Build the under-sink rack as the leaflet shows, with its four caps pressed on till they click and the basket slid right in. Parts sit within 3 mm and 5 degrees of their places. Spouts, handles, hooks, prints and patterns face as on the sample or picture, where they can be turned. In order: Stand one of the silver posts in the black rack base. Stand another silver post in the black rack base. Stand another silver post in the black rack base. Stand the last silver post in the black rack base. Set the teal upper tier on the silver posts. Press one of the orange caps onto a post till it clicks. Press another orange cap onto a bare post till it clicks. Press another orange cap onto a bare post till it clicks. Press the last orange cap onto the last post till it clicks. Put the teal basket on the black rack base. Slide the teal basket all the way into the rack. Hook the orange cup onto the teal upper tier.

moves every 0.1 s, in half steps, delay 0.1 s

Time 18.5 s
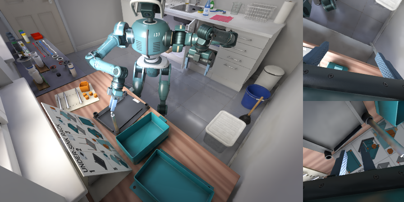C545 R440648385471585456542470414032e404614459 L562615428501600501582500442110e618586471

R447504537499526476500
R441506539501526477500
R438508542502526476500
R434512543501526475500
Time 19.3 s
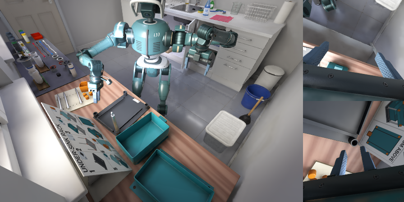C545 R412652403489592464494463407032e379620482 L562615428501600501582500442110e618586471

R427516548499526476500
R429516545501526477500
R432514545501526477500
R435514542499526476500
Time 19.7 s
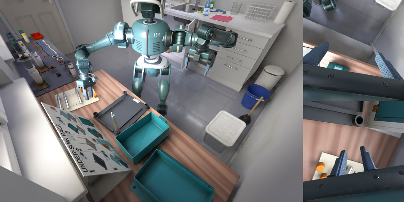C545 R397655413498594465469466411032e369620499 L562615428501600501582500442110e618586471

R441514539499526476500
R445512535501526475500
R450512531501526475500
R454512530499526476500
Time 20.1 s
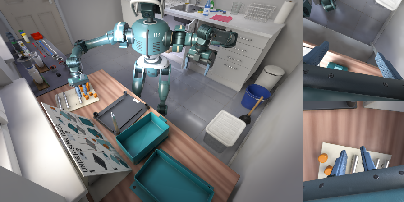C545 R384658421510593464447474419032e364617513 L562615428501600501582500442110e618586471

R455512529499526476500
R460512527499524476500
R461512523499524476500
R465512522501524477500
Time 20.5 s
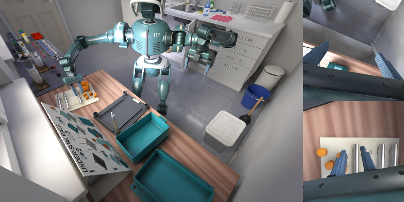C545 R375660427520590461429486431032e362613523 L562615428501600501582500442110e618586471

R471514519499524479500
R478514512499520482500
R486512508499514487500
R494508503500506494500
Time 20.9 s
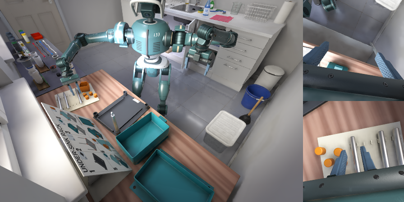C545 R369664431527586457417498444032e361609529 L562615428501600501582500442110e618586471

hold
R500500500500500500500
hold
R501504501
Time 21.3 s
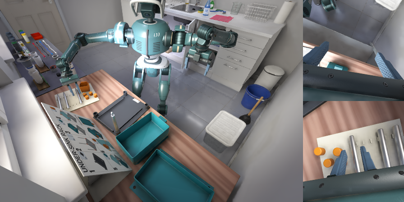C545 R368664431527586457416499445032e361609529 L562615428501600501582500442110e618586471

R503520503
R503536503501500499500
R503544503
R501542501
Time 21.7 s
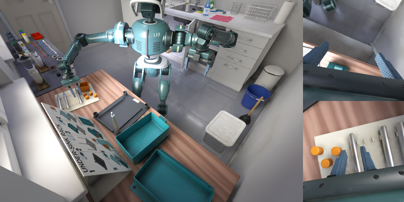C545 R369669431528586457416499445032e361610529 L562615428501600501582500442110e618586471

R501536501
R500530500
R500518500
hold
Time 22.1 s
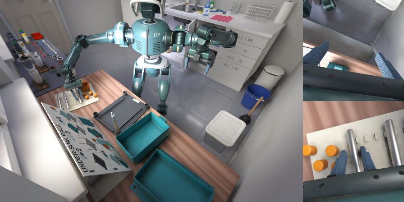C545 R369677431528586457417500445032e362613528 L562615428501600501582500442110e618586471

hold
R500500500500500500468
hold
hold
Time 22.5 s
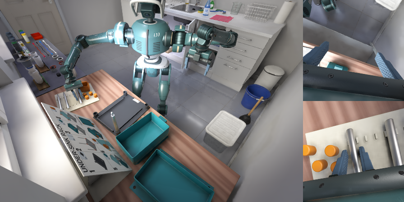C545 R369677431528586457416499445023e362613528 L562615428501600501582500442110e618586471

hold
hold
hold
R500478500501500501500
R501458499504496504500
